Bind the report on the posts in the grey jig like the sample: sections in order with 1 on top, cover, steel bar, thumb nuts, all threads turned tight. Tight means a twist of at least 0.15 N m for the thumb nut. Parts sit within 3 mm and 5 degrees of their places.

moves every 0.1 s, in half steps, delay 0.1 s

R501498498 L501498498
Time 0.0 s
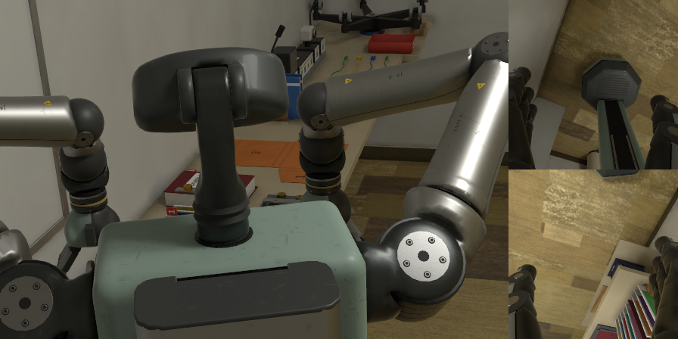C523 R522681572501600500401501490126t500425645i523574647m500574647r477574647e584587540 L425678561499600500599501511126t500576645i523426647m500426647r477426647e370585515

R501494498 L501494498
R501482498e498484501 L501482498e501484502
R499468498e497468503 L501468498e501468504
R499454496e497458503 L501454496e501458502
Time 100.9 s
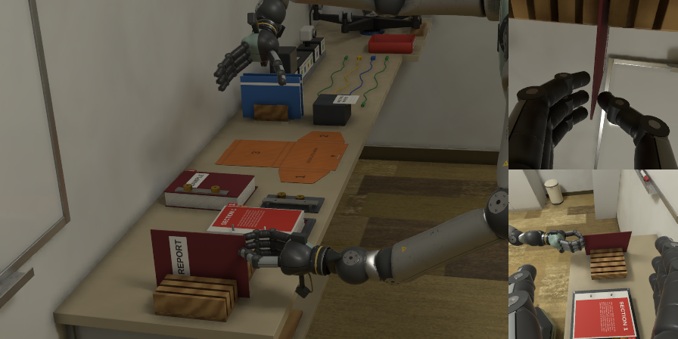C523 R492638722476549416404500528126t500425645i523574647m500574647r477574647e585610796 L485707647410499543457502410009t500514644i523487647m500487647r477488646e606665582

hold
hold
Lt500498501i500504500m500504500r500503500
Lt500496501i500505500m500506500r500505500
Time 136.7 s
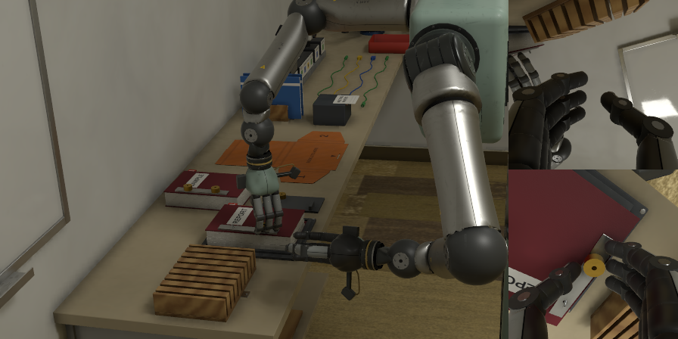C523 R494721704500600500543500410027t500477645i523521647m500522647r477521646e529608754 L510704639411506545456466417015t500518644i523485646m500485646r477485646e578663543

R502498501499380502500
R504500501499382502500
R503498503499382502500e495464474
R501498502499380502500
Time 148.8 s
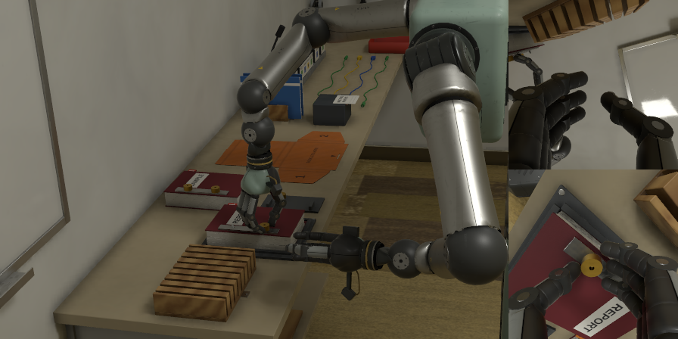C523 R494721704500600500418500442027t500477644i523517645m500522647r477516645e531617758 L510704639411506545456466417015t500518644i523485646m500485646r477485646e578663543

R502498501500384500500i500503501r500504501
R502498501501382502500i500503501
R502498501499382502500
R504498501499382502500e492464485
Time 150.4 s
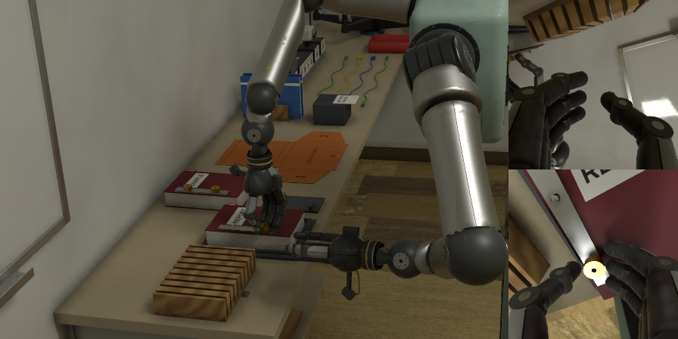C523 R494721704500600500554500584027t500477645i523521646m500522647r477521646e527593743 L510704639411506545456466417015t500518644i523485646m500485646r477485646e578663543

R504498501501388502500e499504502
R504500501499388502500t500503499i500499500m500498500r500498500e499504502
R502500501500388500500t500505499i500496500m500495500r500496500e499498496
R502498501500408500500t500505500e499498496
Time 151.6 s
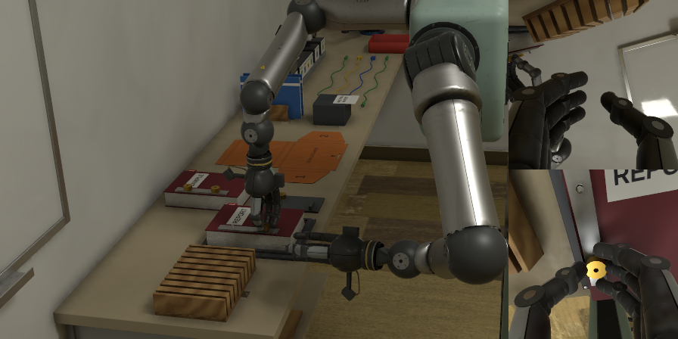C523 R494721703500600500548500588018t500485644i523509643m500520647r477508643e529609755 L510704639411506545456466417015t500518644i523485646m500485646r477485646e578663544

R505498506498618499500t500507498i500504502m500491498r500504502
R505498504498614499500t500504499i500505502m500493498r500505502e505520510
R504498501501618498500t500502500i500505502r500505502
R504498499501618498500t500502499m500495499r500504501
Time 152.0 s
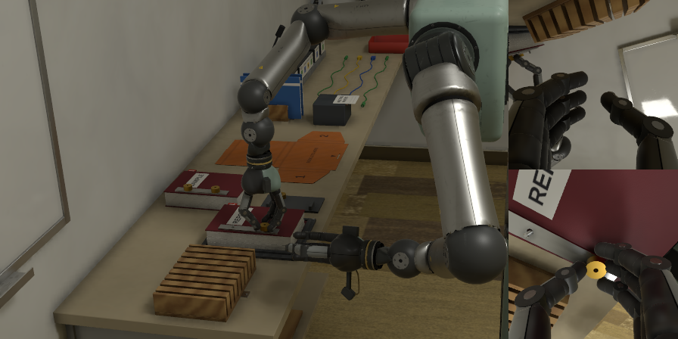C523 R494721704500600500598500518019t500484645i523511645m500520647r477511645e531616758 L510704639411506545456466417015t500518644i523485646m500485646r477485646e578663543

R502498499498618499500t500501499i500503501r500503501
R502498501498620499500t500501499m500496499e507526506
R502498501500618500500i500502501r500502501
R501498498501620498500t500503499i500501500m500494498r500501500e501506498
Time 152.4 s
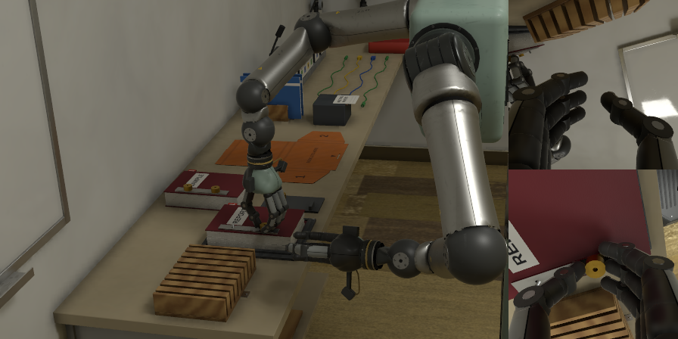C523 R494721704500600500576500436020t500482645i523515646m500520647r477515646e533622760 L510704639411506545456466417015t500518644i523485646m500485646r477485646e578663543

R499498498500618500500t500506498i500499499m500493498r500499499e501502498
R498498499500620500500i500498499e499496498
R502500501498620499500t500508497m500493498r500498499e497494497
R504498499499620498500t500509497i500498500m500493498r500498500e497494497
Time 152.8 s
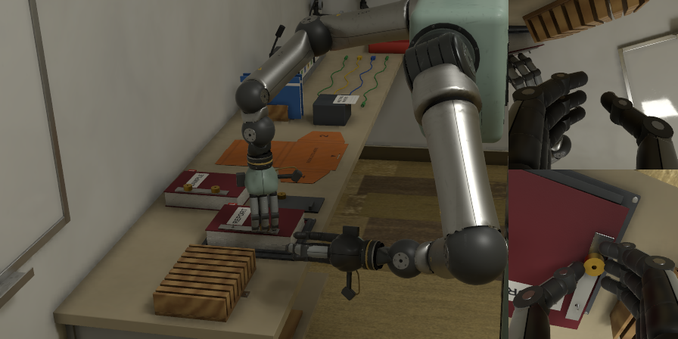C523 R494721704500600500498500400019t500482645i523515645m500519647r477515646e533623759 L510704639411506545456466417015t500518644i523485646m500485646r477485646e578663543

R504498499499618498500e501508498
R502498499500618500500e501508498
R501498498500618500500t500508497m500494498e499500498
R501498496498618499500t500505498m500496499r500501500
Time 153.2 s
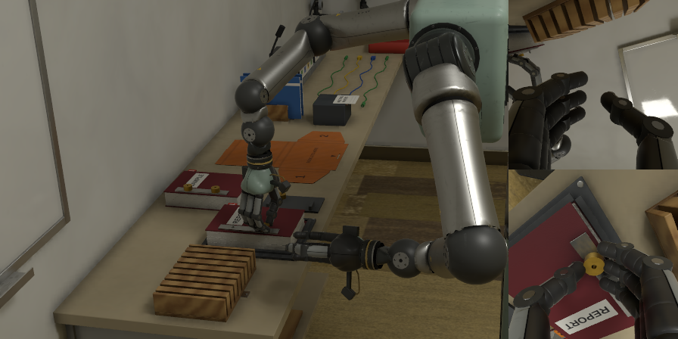C523 R494721705500600500428500431018t500482645i523513645m500518647r477513645e533623760 L510704639411506545456466417015t500518644i523485646m500485646r477485646e578663543

R499498498498618499500t500502500m500499500r500501500e506520502
R499498498500612500500t500499500i500501500m500501500
R499498498500572500500
R501500498500526500500t500500499i500502500m500502500r500501500
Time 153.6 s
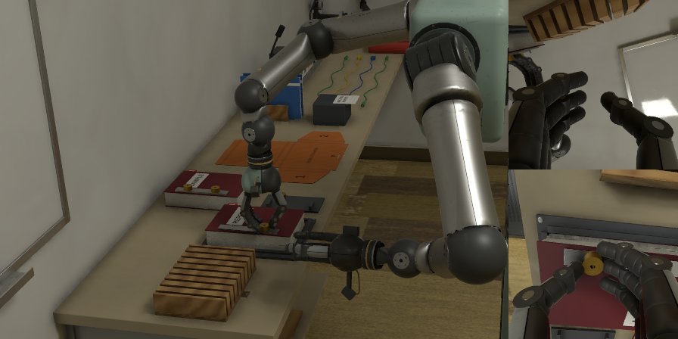C523 R494721704500600500402500521020t500480645i523513645m500518647r477514645e534627760 L510704639411506545456466417015t500518644i523485646m500485646r477485646e578663543

Rt500500499i500502500m500502500r500502500
Rt500498499i500504500m500504500r500504500
hold
R502498501499492502500t500498500e496490499
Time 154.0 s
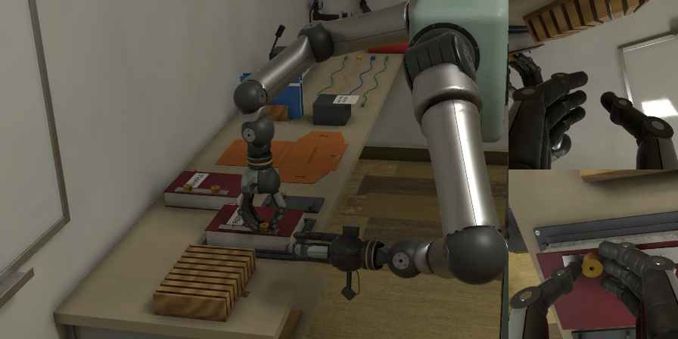C523 R494721704500600500405500532024t500479645i523515645m500520647r477515646e534628760 L510704639411506545456466417015t500518644i523485646m500485646r477485646e578663543

R502498501499450502500m500502500e488462497
R502498501500406500500m500501500
R501498502500386500500t500501500i500501500m500499500r500501500
R503498503499382502500t500501500i500502500r500502500e492468493
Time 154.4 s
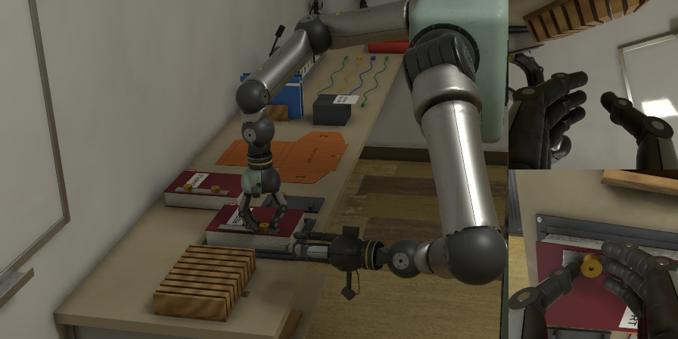C523 R494721704500600500400500496028t500477645i523518645m500523647r477518646e532622759 L510704639411506545456466417015t500518644i523485646m500485646r477485646e578663543

R502498501499382502500t500501500
R504498501499384502500t500499500i500502501r500502501
R504500501501384502500t500499500i500502501r500502501
R502498501501384502500
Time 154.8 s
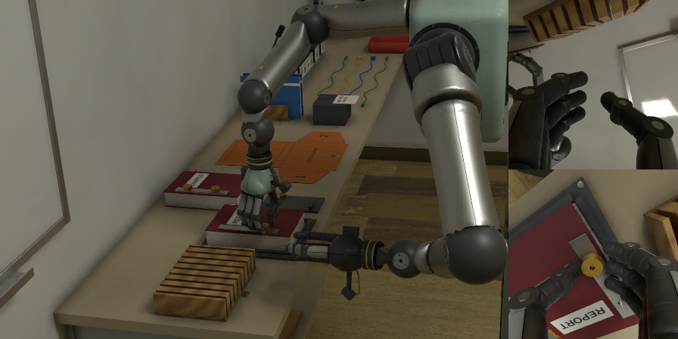C523 R494721704500600500439500421026t500478645i523520646m500522647r477519646e531616758 L510704639411506545456466417015t500518644i523485646m500485646r477485646e578663543

R502498501500380500500
R502498501500382500500r500501500
R502498501499382502500
R502498501499380502500i500501500e493466481
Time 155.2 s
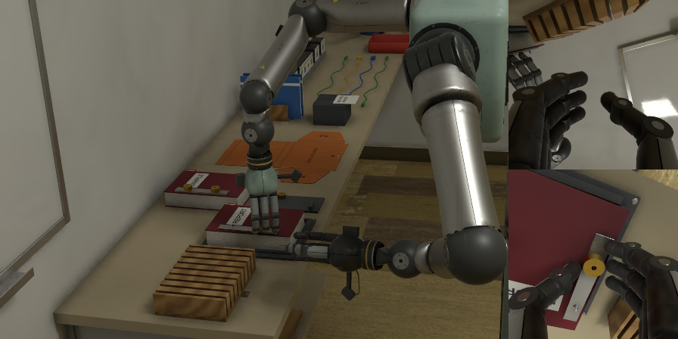C523 R494721704500600500522500402027t500477645i523521646m500522647r477521646e529610755 L510704639411506545456466417015t500518644i523485646m500485646r477485646e578663543

R502498501499382502500
R502498501501380502500e493464475
R502498501501382502500
R504498501500382500500e494466471
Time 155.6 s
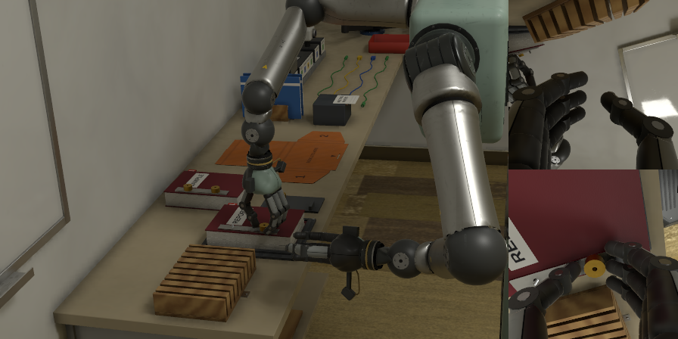C523 R494721704500600500590500456027t500477645i523521646m500522647r477521646e528602751 L510704639411506545456466417015t500518644i523485646m500485646r477485646e578663543

R504500501500382500500
R502500501499382502500e496464465
R502498501499382502500e496472470
R501498502499384502500e499490489
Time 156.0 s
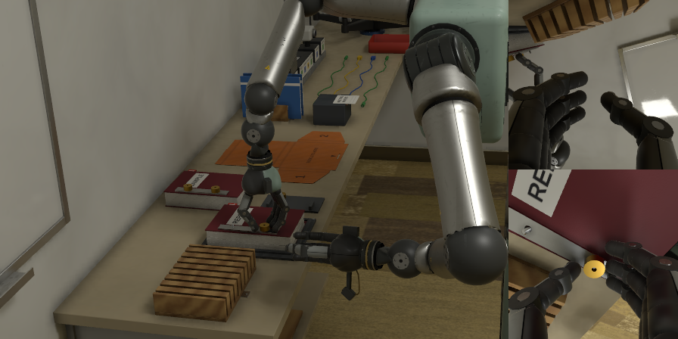C523 R494721704500600500591500542027t500477645i523522646m500521646r477521646e527594744 L510704639411506545456466417015t500518644i523485646m500485646r477485646e578663543

R504498501499386502500e500500500
R503500503499388502500e499506502
R502498501499388502500e500500500
R502498501499386502500e500502500
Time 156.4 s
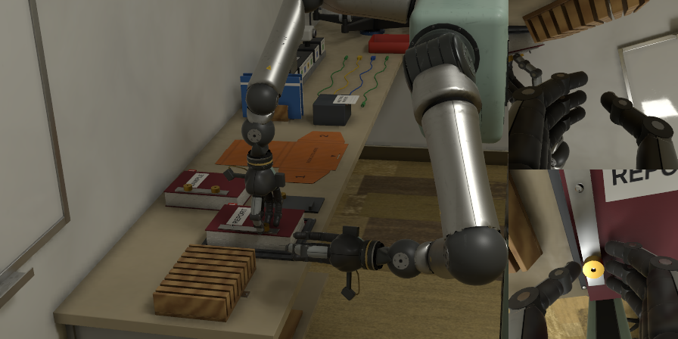C523 R494721704500600500528500596027t500477645i523522646m500521647r477521646e527593743 L510704639411506545456466417015t500518644i523485646m500485646r477485646e578663543

R502498501501386502500t500503500i500497500m500496500r500497500e499506502
R502498501501388502500t500504500i500500501m500495500r500496500e499498496
R502498501500440500500t500504500i500501500r500496500e500516513
R504498501500532500500i500498500m500499500r500499500e506548545
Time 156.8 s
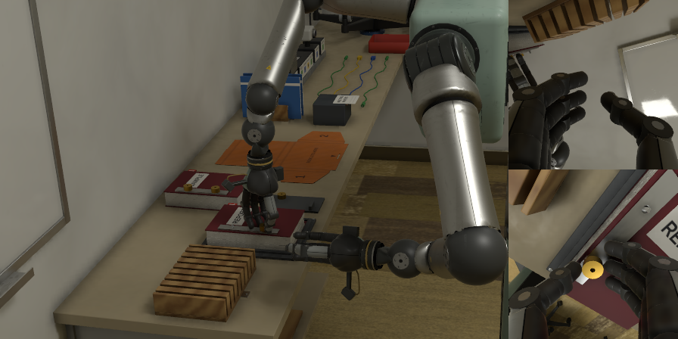C523 R494721704499600500446500584023t500478645i523520647m500519647r477519646e527593743 L510704639411506545456466417015t500518644i523485646m500485646r477485646e578663543

R503500503500596500500t500511496i500493498m500495498r500495498
R503500505498618499500t500520491i500487496m500489496r500490496
R501498502498620499500t500523489i500487496m500487495r500489496
R501498504501618498500i500490497m500486495r500491497
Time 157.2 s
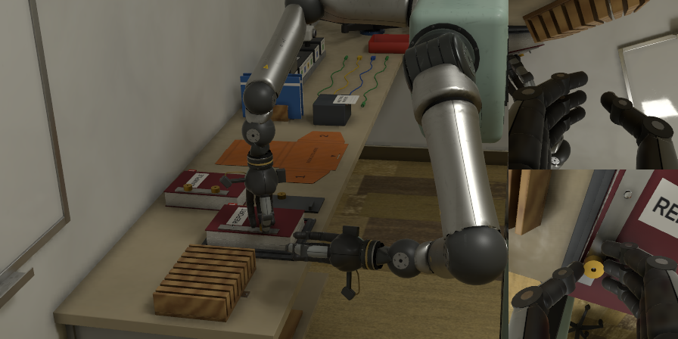C523 R494721704500600499494501600019t500482644i523516645m500518646r477514645e528602751 L510704639411506545456466417015t500518644i523485646m500485646r477485646e578663543

R501498504501618498500t500518492i500495499r500496499
R503498505501620498500t500514494i500499500r500499500
R503498505500620500500t500511496i500502501m500488497r500502502
R503498503500618500500t500508497i500504502m500489497r500504502
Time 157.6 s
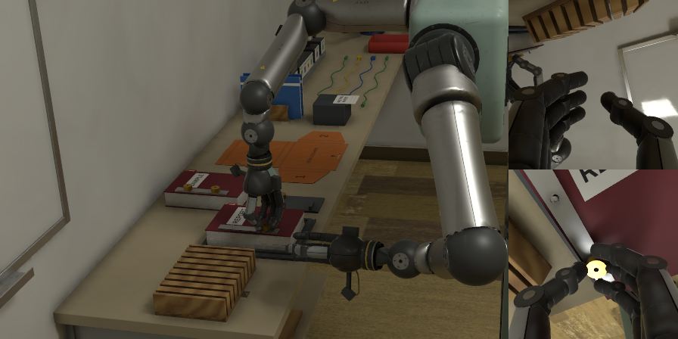C523 R494721704500600500574500568018t500485643i523507643m500520647r477507642e529611755 L510704639411506545456466417015t500518644i523485646m500485646r477485646e578663543

R506498502498616499500t500506498i500505502m500490498r500504502e504522507
R506498495498616499500t500504499i500505502m500491498r500504502
R503498497498616499500t500503499i500505501m500494498r500505501
R501498496498618499500t500501499i500504501m500495499r500505501e507528506
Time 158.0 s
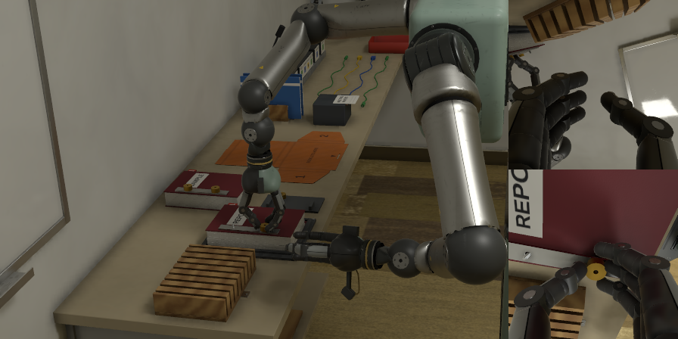C523 R494721705500600500599500487018t500484644i523511645m500520647r477510645e531616758 L510704640411506545456466417015t500518644i523485646m500485646r477485646e578663543

R501498498500618500500t500501500i500504501m500496499r500504501
R499498498500620500500t500502499i500502501m500495499
R500498500500620500500t500505498i500499500m500494498r500499500e504516501
R500500500498620499500t500507497m500493498e500504500
